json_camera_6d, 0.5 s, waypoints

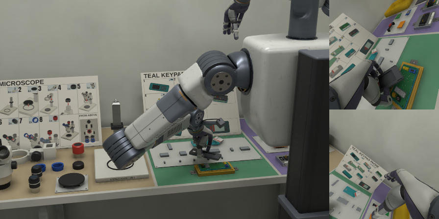R 248 -283 1632, 1 94 33, -17 -33 93, 96, tips 15 -12 123, 21 106 124, 4 106 125, -13 107 122, -28 104 102. L 150 170 1631, 2 95 32, -42 30 -86, 28, tips 17 -18 107, 16 -77 108, 6 -44 63, -10 -43 56, -21 -42 51. Base. Camera 1530, -1 -94 -33
{"right": {"position": [0.248, -0.283, 1.632], "rotation": [-0.985, 0.065, -0.161, -0.173, -0.326, 0.930], "gripper": 0.096, "thumb": [0.015, -0.012, 0.123], "index": [0.021, 0.106, 0.124], "middle": [0.004, 0.106, 0.125], "ring": [-0.013, 0.107, 0.122], "little": [-0.028, 0.104, 0.102]}, "left": {"position": [0.150, 0.170, 1.631], "rotation": [0.908, 0.113, -0.403, -0.418, 0.296, -0.859], "gripper": 0.028, "thumb": [0.017, -0.018, 0.107], "index": [0.016, -0.077, 0.108], "middle": [0.006, -0.044, 0.063], "ring": [-0.010, -0.043, 0.056], "little": [-0.021, -0.042, 0.051]}, "base": [0.000, 0.000, 0.000]}

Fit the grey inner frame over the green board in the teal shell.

{"right": {"position": [0.248, -0.283, 1.633], "rotation": [-0.985, 0.065, -0.160, -0.173, -0.326, 0.929], "gripper": 0.096, "thumb": [0.015, -0.012, 0.123], "index": [0.021, 0.106, 0.124], "middle": [0.004, 0.106, 0.125], "ring": [-0.013, 0.107, 0.122], "little": [-0.028, 0.104, 0.102]}, "left": {"position": [0.177, 0.187, 1.597], "rotation": [0.992, -0.048, 0.118, 0.127, 0.332, -0.935], "gripper": 0.013, "thumb": [0.016, -0.024, 0.105], "index": [0.017, -0.069, 0.105], "middle": [0.006, -0.044, 0.063], "ring": [-0.010, -0.043, 0.056], "little": [-0.021, -0.042, 0.051]}, "base": [0.000, 0.000, 0.000]}
